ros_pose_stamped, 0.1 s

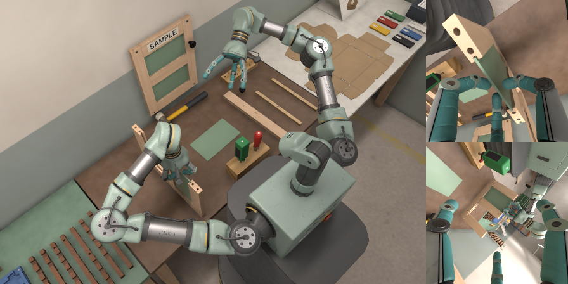R 488 -115 355, -39 72 -57, -26 51 82, 142, tips 0 -82 147, 71 41 146, -71 41 147. L 362 209 238, 1 -6 -100, -7 100 -6, 22, tips 0 19 133, 16 -9 133, -16 -10 133. Base. Camera -126 426 1233, 43 -32 -84, -64 -77 -3
right_pose: {position: {x: 0.4883, y: -0.1147, z: 0.3552}, orientation: {x: 0.211, y: -0.860, z: -0.450, w: 0.118}}
right_gripper: {position: 0.1421}
right_thumb: {thumb_x: 0.0000, thumb_y: -0.0816, thumb_z: 0.1468}
right_index: {index_x: 0.0711, index_y: 0.0411, index_z: 0.1462}
right_middle: {middle_x: -0.0705, middle_y: 0.0413, middle_z: 0.1471}
left_pose: {position: {x: 0.3624, y: 0.2094, z: 0.2375}, orientation: {x: -0.035, y: 0.999, z: -0.029, w: 0.003}}
left_gripper: {position: 0.0219}
left_thumb: {thumb_x: 0.0000, thumb_y: 0.0191, thumb_z: 0.1330}
left_index: {index_x: 0.0162, index_y: -0.0095, index_z: 0.1326}
left_middle: {middle_x: -0.0164, middle_y: -0.0097, middle_z: 0.1328}
base: {forward: 0.0000, left: 0.0000, turn_left: 0.000}

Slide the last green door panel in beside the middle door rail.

right_pose: {position: {x: 0.4880, y: -0.1151, z: 0.3553}, orientation: {x: 0.211, y: -0.860, z: -0.450, w: 0.117}}
right_thumb: {thumb_x: 0.0000, thumb_y: -0.0817, thumb_z: 0.1467}
right_index: {index_x: 0.0712, index_y: 0.0411, index_z: 0.1461}
right_middle: {middle_x: -0.0704, middle_y: 0.0413, middle_z: 0.1471}
left_pose: {position: {x: 0.3615, y: 0.2091, z: 0.2734}, orientation: {x: -0.035, y: 0.999, z: -0.029, w: 0.003}}
left_gripper: {position: 0.0216}
left_thumb: {thumb_x: 0.0000, thumb_y: 0.0194, thumb_z: 0.1329}
left_index: {index_x: 0.0163, index_y: -0.0094, index_z: 0.1325}
left_middle: {middle_x: -0.0159, middle_y: -0.0094, middle_z: 0.1330}
base: {forward: 0.0000, left: -0.0001, turn_left: 0.000}
